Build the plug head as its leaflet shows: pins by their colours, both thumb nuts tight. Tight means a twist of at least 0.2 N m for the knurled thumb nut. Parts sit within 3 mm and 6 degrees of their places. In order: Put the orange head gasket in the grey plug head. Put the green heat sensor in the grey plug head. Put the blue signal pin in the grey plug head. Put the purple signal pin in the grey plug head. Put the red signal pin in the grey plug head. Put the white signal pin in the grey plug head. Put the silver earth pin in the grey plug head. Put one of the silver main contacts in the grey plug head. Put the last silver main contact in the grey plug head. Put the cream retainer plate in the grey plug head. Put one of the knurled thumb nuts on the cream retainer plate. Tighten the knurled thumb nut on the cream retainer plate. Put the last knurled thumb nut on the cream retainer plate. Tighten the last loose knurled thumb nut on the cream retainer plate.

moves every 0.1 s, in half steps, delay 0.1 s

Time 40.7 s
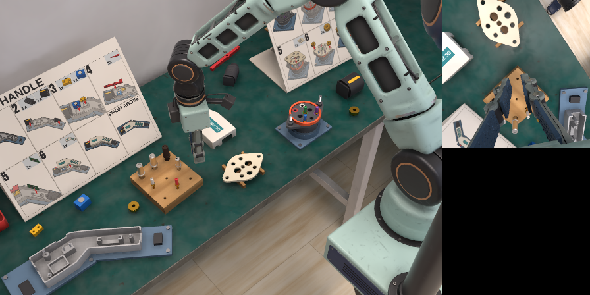C550 R470750454500600500525500403021e539623440

R438522467
R462530480
R484520492
hold
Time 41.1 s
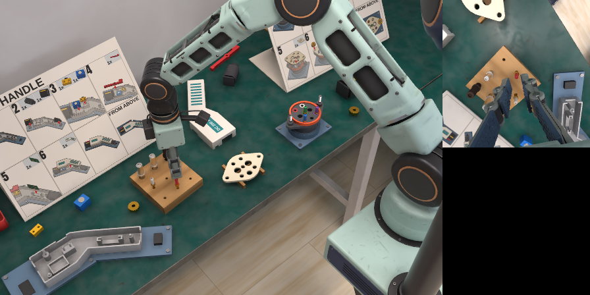C550 R458755448500600500525500403021e528630438

hold
R502500502
hold
hold
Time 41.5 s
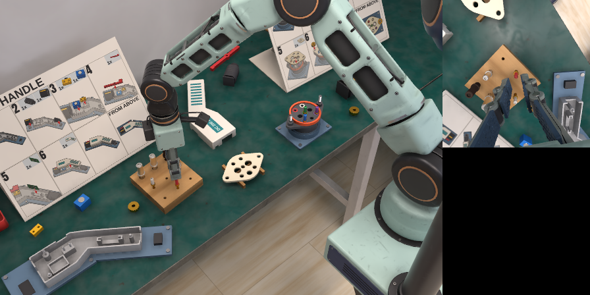C550 R458755448500600500525501403021e527630438

R500518500
R500538498e488522512
R500546498
R500540500
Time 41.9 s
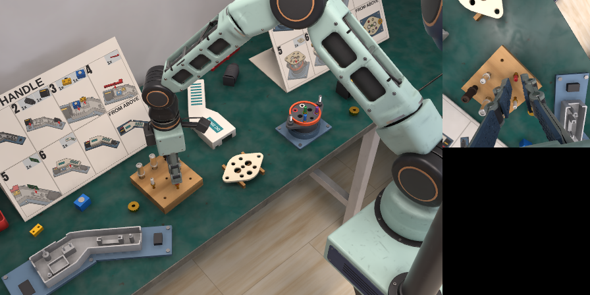C550 R458760448500600500525500403021e526632440

R502524500
hold
hold
R500500500
R500500500500500500479
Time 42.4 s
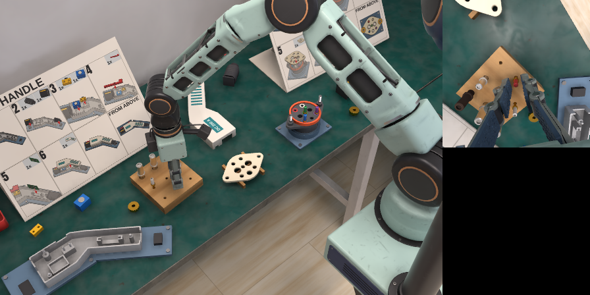C550 R459764448499600500525501403021e524635441

hold
hold
hold
hold
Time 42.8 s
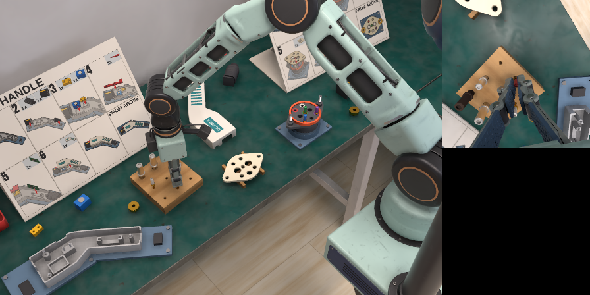C550 R459764448499600500525501403007e524635441

hold
hold
hold
R500498500
R500480500
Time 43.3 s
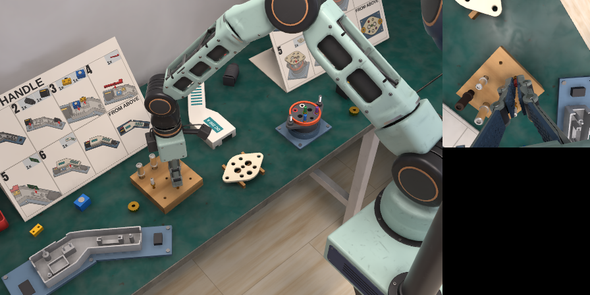C550 R459764448499600500525501403007e524635441

R500456500
R502430500
R508412502
R526412516
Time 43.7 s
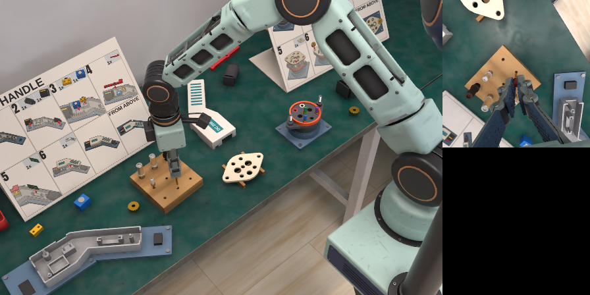C550 R459753448499600501525501403007e528630439

R546422531
R565450545
R577476557
R581492563
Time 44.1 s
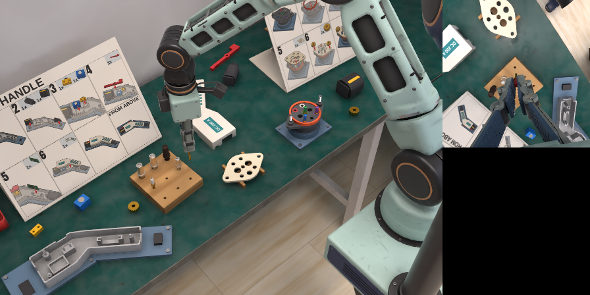C550 R470738456499600501525501403007e540620438

R583498563
R587500561
R587500559
R587498561500502498500
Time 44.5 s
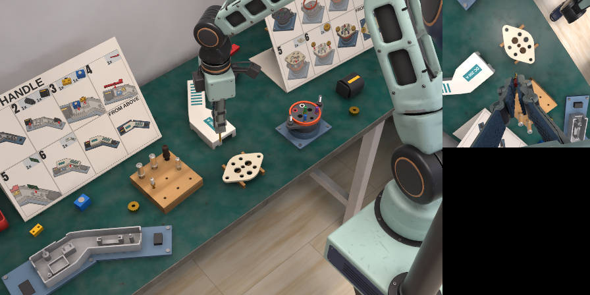C550 R489738469499600500525501403007e552615440

R585500561
R583502559e548498515
R583502561
R585502561
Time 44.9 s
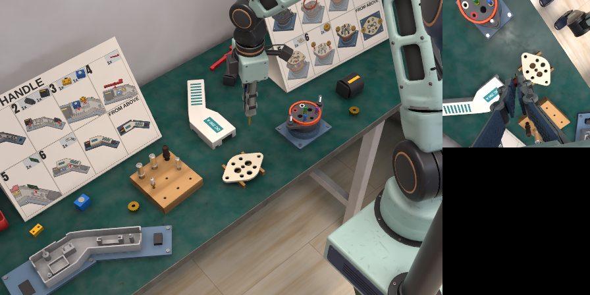C550 R507738482500600500524500403007e563614443

R587500559
R587500561
R583502561
R573516555
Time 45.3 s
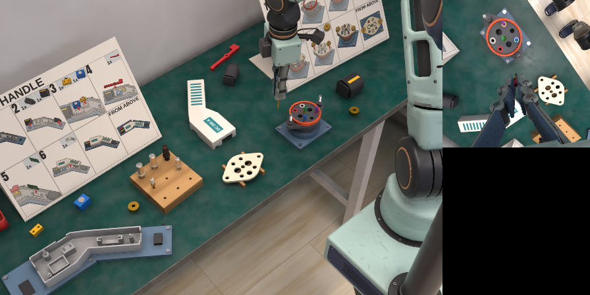C550 R526738496500600500524500403007e573614445

R559530545
R532542526
R512544510
R500528500
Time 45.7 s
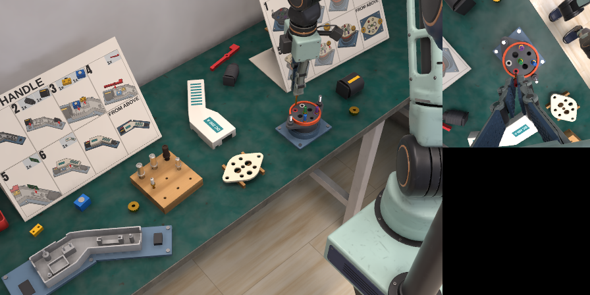C550 R537745504500600500524500403007e578618451

R498508498
hold
hold
hold
R500502500
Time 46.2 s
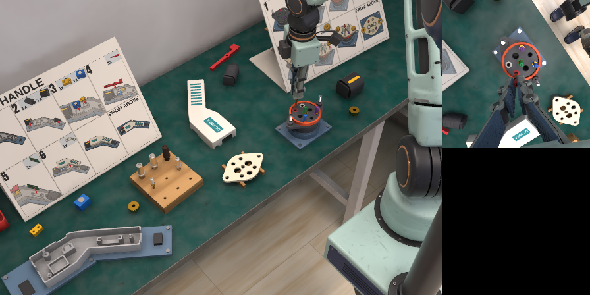C550 R536747504500600500524500403007e578619452

R500504500
R498506500
R498508500
R498510500
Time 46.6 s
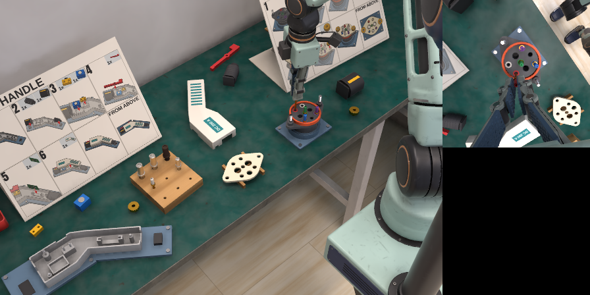C550 R536748504500600500524500403007e577620453

R498510500
R500510500
R500510500
hold
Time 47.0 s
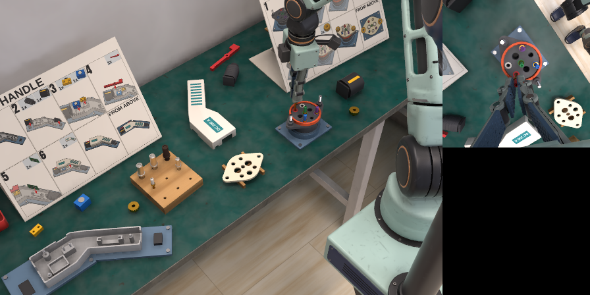C550 R536750504500600500524500403007e577621454

hold
hold
R500516500
R500530500
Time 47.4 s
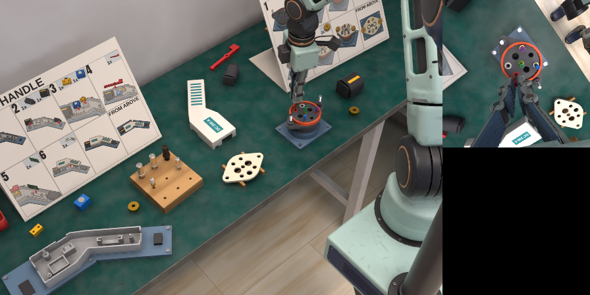C550 R536751504500600500524500403007e577621454

R500536500
R500530498
R500518498
R498506500500500500515
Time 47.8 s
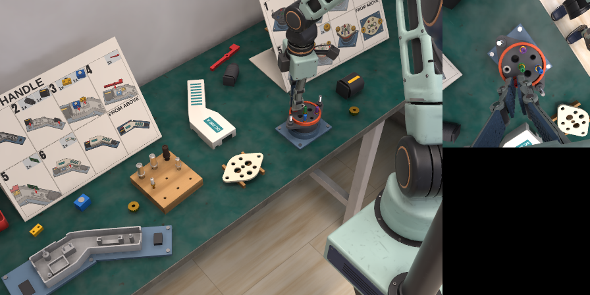C550 R536758504500600500524500403007e575624457

R498504500500500500505
hold
hold
R500494500
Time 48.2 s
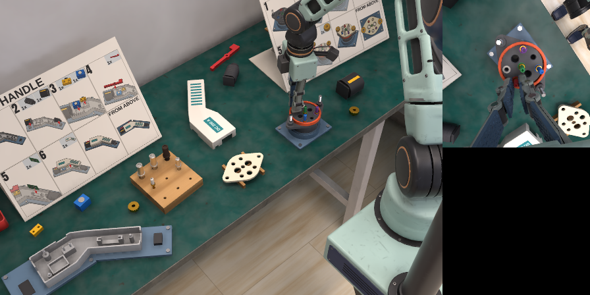C550 R536759504500600500524500403012e575625458

R502472498
R496448494
R468448478500500500504
R436462461
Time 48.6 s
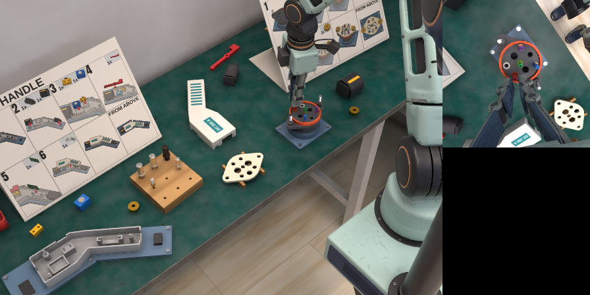C550 R535751503500600501524501403012e576621455

R413484449
R407496447
R407502447e452506497
R407500447
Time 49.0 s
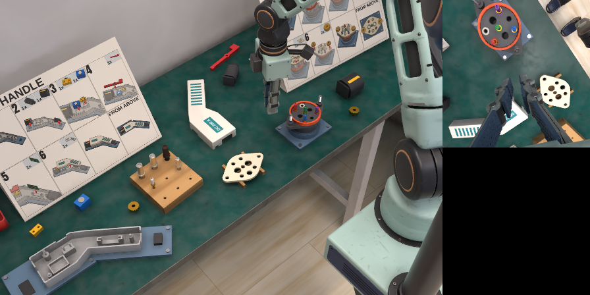C550 R516748492500600501524501403016e567618450

R411502447
R409502445
R407504445
R407506447500500500505
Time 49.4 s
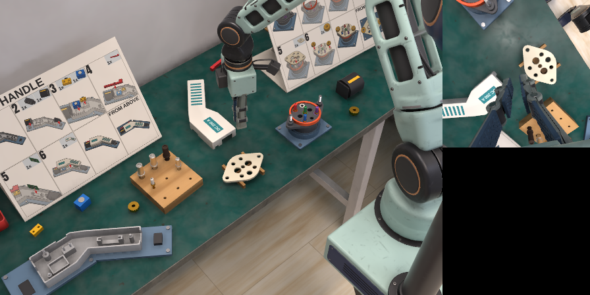C550 R496748480500600500524500403016e556620448

R407506447
R405504447
R405502445
R409500445
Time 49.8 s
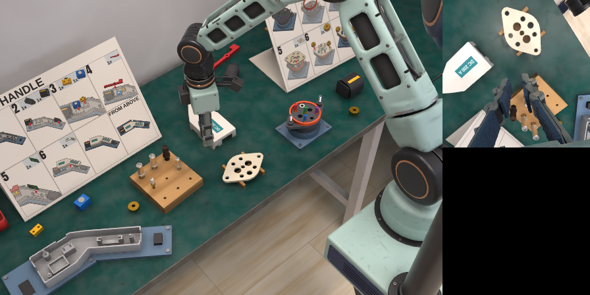C550 R475749468501600500524500403021e542625445

R407500443
R407502443
R411508445
R415514447
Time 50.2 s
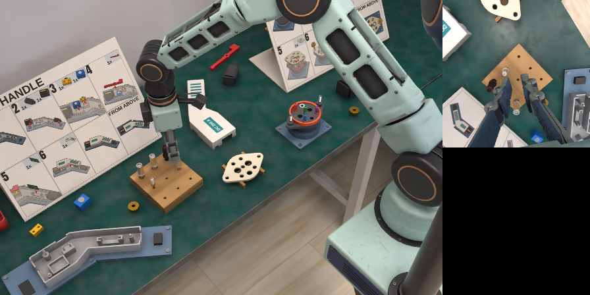C550 R455750456501600500524500403021e529631441

R435526459
R464532478
R486520494
R496506500
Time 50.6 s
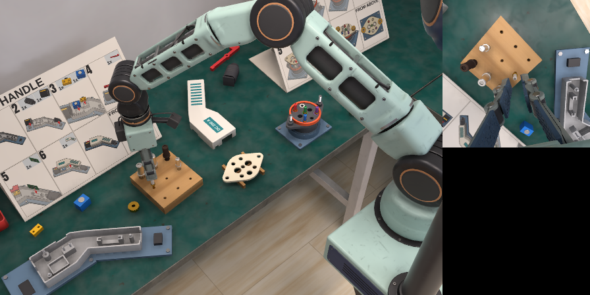C550 R443755448501600500524500403021e518639437

hold
hold
R502518502
R502536504
